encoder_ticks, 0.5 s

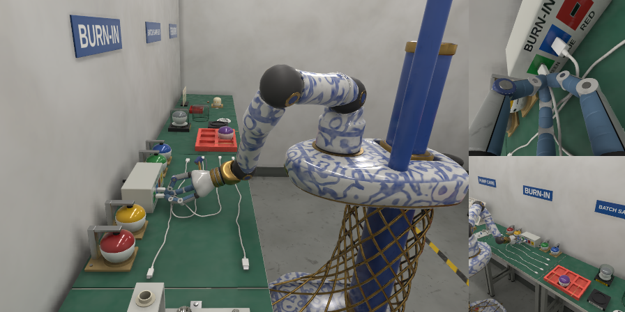R joints -46 75 -32 123 18 -67 -143, 594 65 49, 93 0 -38, -38 0 -93, 0, tips 0 -6 143, 7 2 144, -8 2 144. Torso joints 581. Base. Camera 441 946 535, -5 -93 -37, -100 4 4
1522,2901,1683,3450,2252,1281,425,0,0,-6,143,7,2,144,-8,2,144,581,0,0,2048

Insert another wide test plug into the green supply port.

1528,2903,1678,3429,2246,1297,424,0,0,-7,144,3,2,142,-4,2,143,581,0,0,2048
